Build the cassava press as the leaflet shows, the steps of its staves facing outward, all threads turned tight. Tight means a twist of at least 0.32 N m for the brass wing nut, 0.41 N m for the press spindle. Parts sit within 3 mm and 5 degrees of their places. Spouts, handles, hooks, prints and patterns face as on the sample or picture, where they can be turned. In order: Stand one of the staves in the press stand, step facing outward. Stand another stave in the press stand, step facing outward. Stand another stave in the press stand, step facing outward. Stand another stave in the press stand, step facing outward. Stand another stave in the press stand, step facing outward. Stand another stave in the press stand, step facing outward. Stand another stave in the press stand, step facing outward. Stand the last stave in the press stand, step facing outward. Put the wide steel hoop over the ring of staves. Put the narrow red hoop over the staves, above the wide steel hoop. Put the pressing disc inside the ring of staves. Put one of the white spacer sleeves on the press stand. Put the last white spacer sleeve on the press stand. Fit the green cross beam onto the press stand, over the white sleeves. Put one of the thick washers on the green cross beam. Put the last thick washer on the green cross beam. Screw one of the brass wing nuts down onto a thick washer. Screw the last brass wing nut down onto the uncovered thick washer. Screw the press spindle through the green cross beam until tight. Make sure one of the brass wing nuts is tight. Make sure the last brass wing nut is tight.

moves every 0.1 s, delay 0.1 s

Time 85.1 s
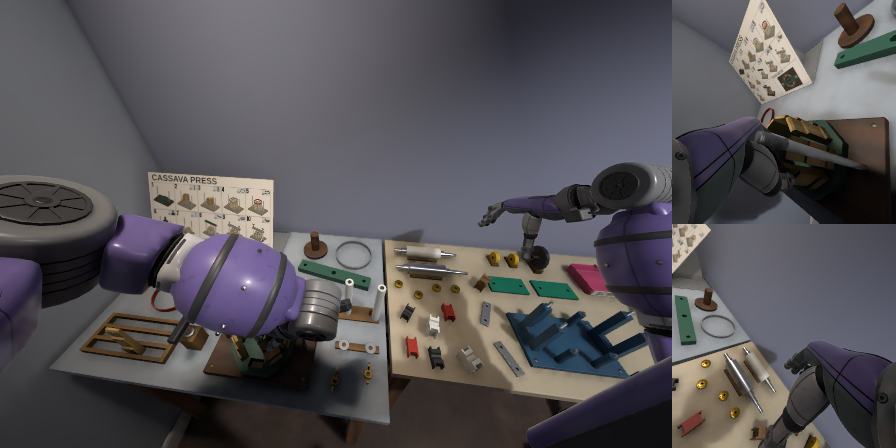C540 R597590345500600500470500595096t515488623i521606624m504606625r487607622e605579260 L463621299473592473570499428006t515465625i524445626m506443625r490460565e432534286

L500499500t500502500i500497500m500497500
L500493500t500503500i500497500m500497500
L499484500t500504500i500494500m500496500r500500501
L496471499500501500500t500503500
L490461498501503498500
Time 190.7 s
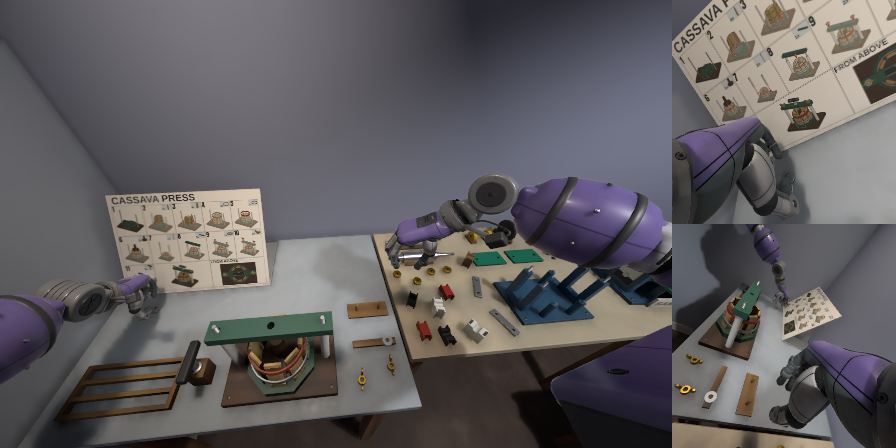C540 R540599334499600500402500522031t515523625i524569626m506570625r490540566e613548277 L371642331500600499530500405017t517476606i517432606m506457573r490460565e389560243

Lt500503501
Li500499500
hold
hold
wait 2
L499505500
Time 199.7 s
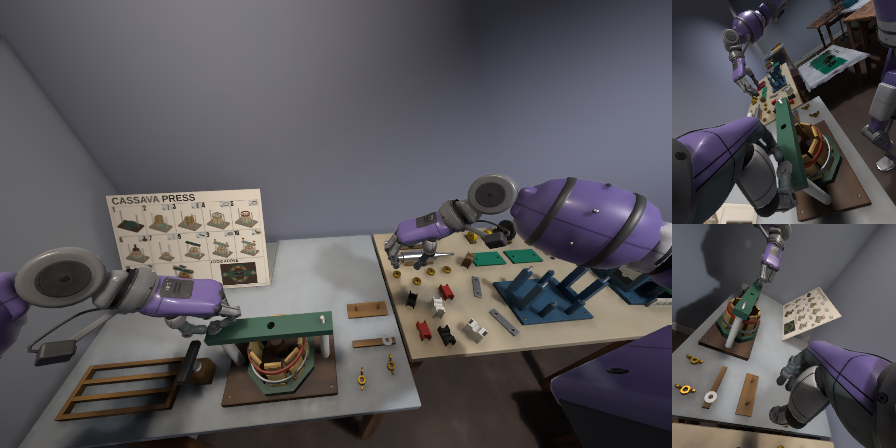C540 R540599334499600500402499522031t515523625i524569626m506570625r490540566e613548277 L443603298503600503405504469010t518472607i518437608m506456564r490458558e380543230

L500500500
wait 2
R499504498500501500500t500498500i500503500m500503500 L500501500
R498509495500504500500 L500503500
R497516491500515500500 L500503500
R496521488500526500500 L500503500t499498499i501505498
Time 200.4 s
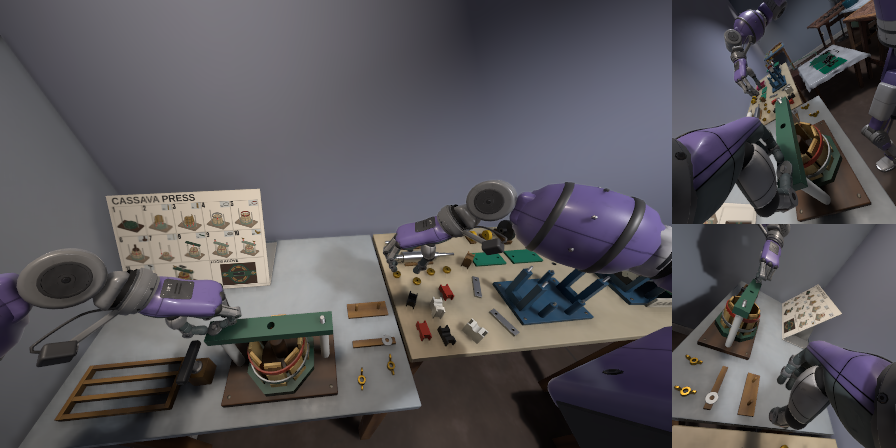C540 R539602333500600500404500527035t515522625i524572626m506572625r490540566e614548276 L443603298503600503405504469010t518472607i518437608m506456564r490458558e380544230

R496521486500531500500 L500502500t500499499i501502499
R495520487500533500500 L500502500t500501500i500499500
R495521487500535500500e500514493 Lt500502500i500498500
R495521488500538500500 Lt500503500i499497500
R495521488501538500500 L500500500t499506500i499493500m500501504r500501503
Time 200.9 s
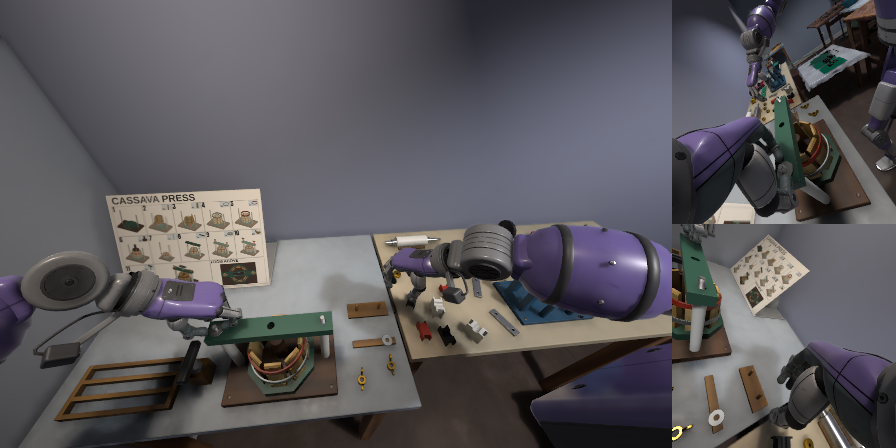C540 R537614325500600499436501577036t515522625i524572626m506573625r490540566e617546271 L443604298503600503405504469012t518473607i518435608m506456564r490458558e380544230

R495521489501540500500 Li499493499m500500506r500501505
R495522488501541500500 L500496500m500500506r500501506
R496522488501540500500 L500488500m500500505r500501505
R496523487500540499500 L499479501t500500499m500500504
R495524486499540499500 L497471502
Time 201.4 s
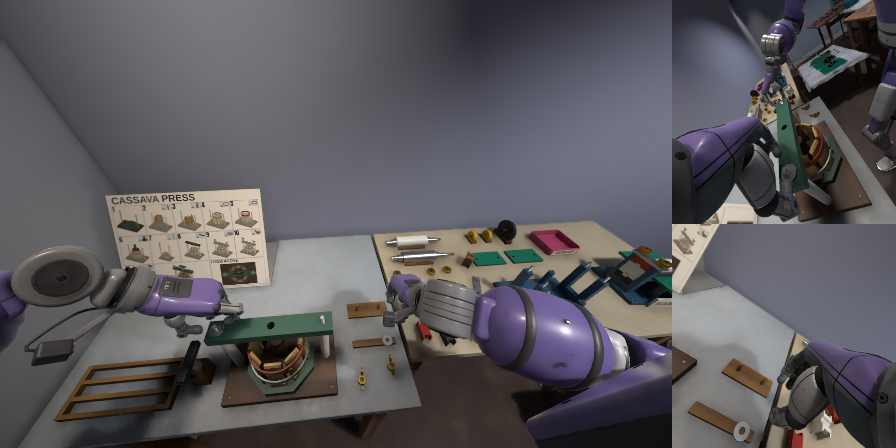C540 R535625319499600501503499600036t515522625i524572626m506573625r490540566e607573266 L443601298503600503405503469021t517478607i517428608m506456572r490460565e380543230

R494524486499538499500e455546489 L486473508500497500500r500500501
R495524486499534499500e460536490 L473485516500493500500
R495521489500524499500e470525491 L459497525499487500500
R496515492500513499500 L449506531498483501500
R498508496 L444509534499480501500e501499504
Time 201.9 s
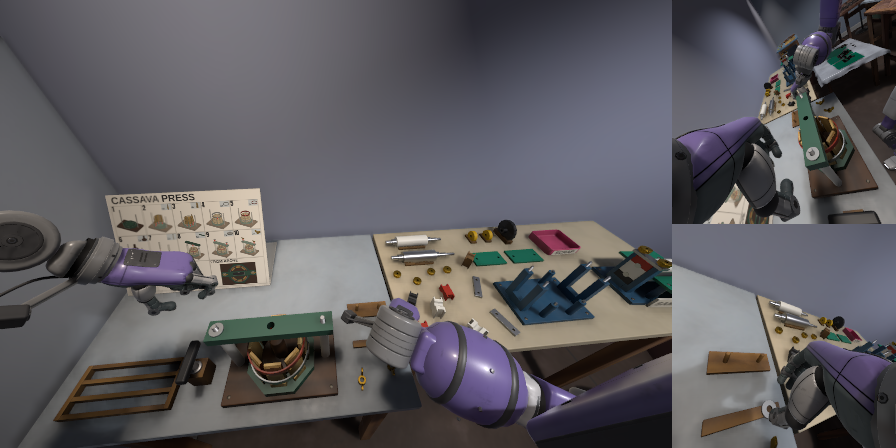C540 R532637312499600500557500582036t515522625i524572626m506573625r490540566e587595259 L430592306502600503410503456021t517478606i517428608m506456574r490460566e379540229

R500504498 L443512535499479501500e502500508
L446511533499481501500e504502512
L450511530499483501500
L461509523500488501500
L475507515
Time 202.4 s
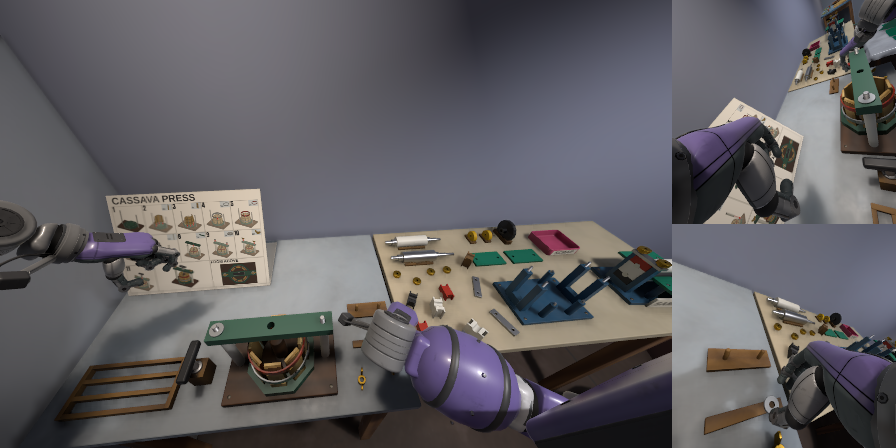C540 R532638311500600500559500581036t515522625i524572626m506573625r490540566e585597258 L401598323501600500430501429021t517478606i517428608m506456574r490460566e380541234

L487503509500498501500
hold
L500501501500500501500
hold
L500500500
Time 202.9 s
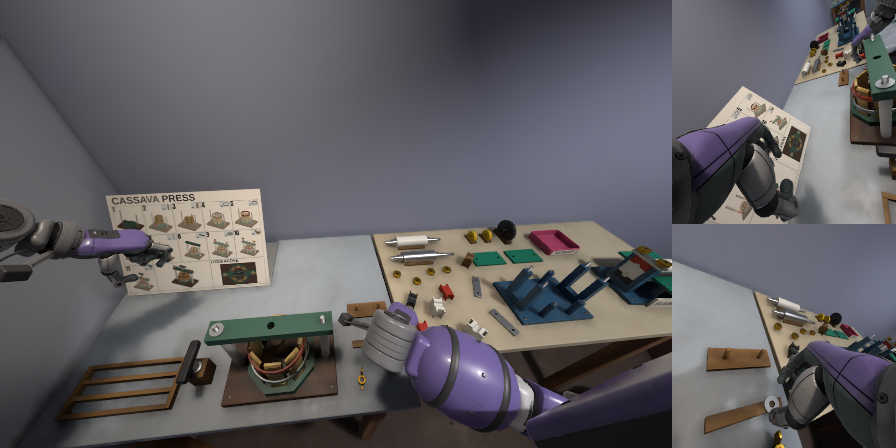C540 R532638311500600500559500581036t515522625i524572626m506573625r490540566e585597258 L396599326500600500432500427021t517478606i517428608m506456574r490460566e382542238

R500503500
R500507499
R500511498
R500515498t500503500i500498500
R500515499t500507500i500494500m500495500
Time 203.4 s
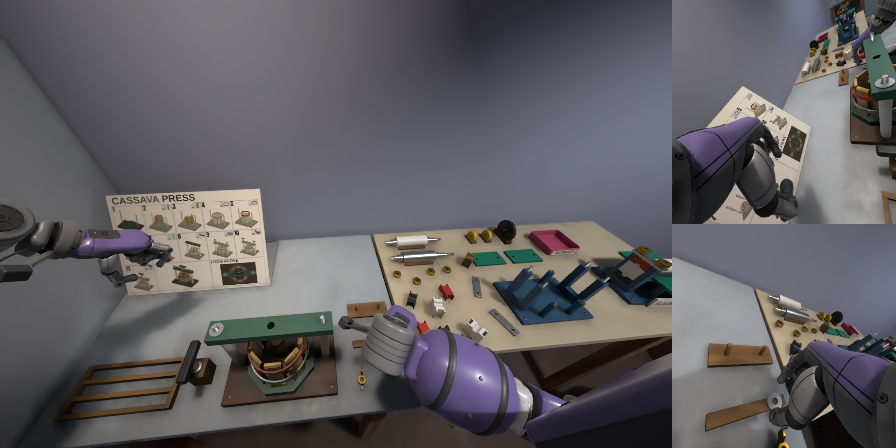C540 R532643311500600500559500581035t515522625i524572626m506573625r490540566e585597256 L396599326500600500432500427021t517478606i517428608m506456574r490460566e382542238

R500511500i500494500
R500506500t500507500i500494500m500495500
Rt500506499i500494499m500501500
R499503499t500500499i500494499
Rt500503499i500499500m500499500
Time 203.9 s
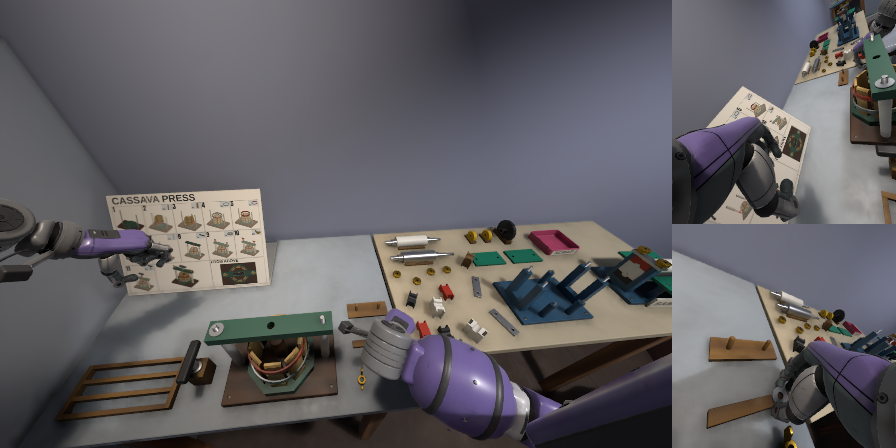C540 R532645311500600501559500581024t515528625i524564625m506570625r490540566e585597256 L396599326500600500432500427021t517478606i517428608m506456574r490460566e382542238

Rt501505499i500499500r500500499
Rr500500498
hold
R500497499r500500498
R500490499
